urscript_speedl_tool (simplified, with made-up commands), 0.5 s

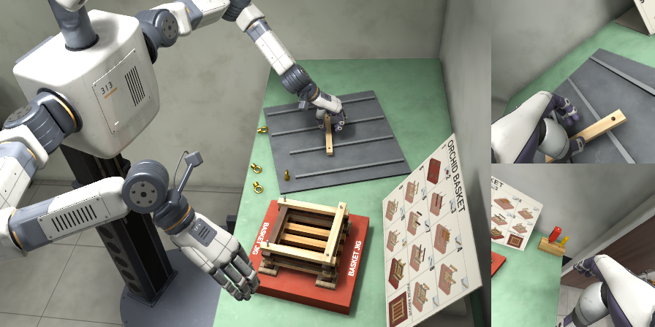R -133 769 511, 0 100 0, 87 0 -50, 96, tips 15 -12 123, 21 106 124, 4 106 125, -13 107 122, -28 104 102. L 141 1135 1281, 0 100 0, -100 0 3, 27, tips 15 -26 124, 24 -68 125, 6 -67 125, -10 -41 66, -21 -39 60. Base. Camera 1198, -9 70 71, 99 12 0

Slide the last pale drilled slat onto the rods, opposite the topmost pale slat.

right: speedl(in_tool([0.000, 0.000, 0.000, 0.00, 0.00, 0.00]), a=5)
right: rq_move(0)
right: set_thumb([0.000, 0.000, 0.000])
right: set_index([0.000, 0.000, 0.000])
right: set_middle([0.000, 0.000, 0.000])
right: set_ring([0.000, 0.000, 0.000])
right: set_little([0.000, 0.000, 0.000])
left: speedl(in_tool([0.000, 0.011, 0.024, 0.01, 0.01, 0.08]), a=5)
left: rq_move(184)
left: set_thumb([0.000, 0.000, 0.000])
left: set_index([0.000, 0.000, 0.000])
left: set_middle([0.000, 0.000, 0.000])
left: set_ring([0.000, 0.000, 0.000])
left: set_little([0.000, 0.000, 0.000])
set_base([0.000, 0.000, 0.000])
